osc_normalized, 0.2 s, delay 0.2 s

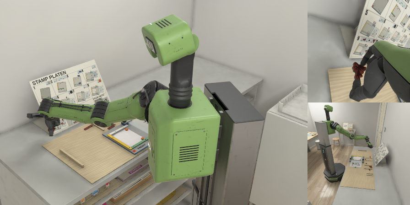R 469 -677 87, -1 0 -100, -9 -100 0, 24, tips 17 20 106, 16 74 108, 6 44 67, -10 41 60. Base. Camera 322 838 1067, -20 -85 -49, -98 22 2

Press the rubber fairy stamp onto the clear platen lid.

[0.000, 0.000, 0.000, 0.000, 0.000, 0.000, 0.57, 0.000, 0.000, 0.000, 0.000, 0.000, 0.000, 0.000, 0.000, 0.000, 0.000, 0.000, 0.000, 0.000, 0.000, 0.000]
